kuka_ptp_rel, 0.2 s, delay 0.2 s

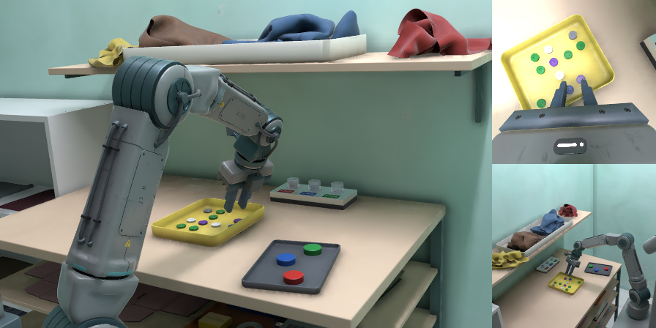R joints 27 18 28 98 23 56 -79, 581 61 55, 20 46 -87, 91 -41 0, 28. Torso joints 279. Base. Camera -459 -610 451, 83 51 -24, 51 -86 -6

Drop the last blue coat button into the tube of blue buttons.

; hold
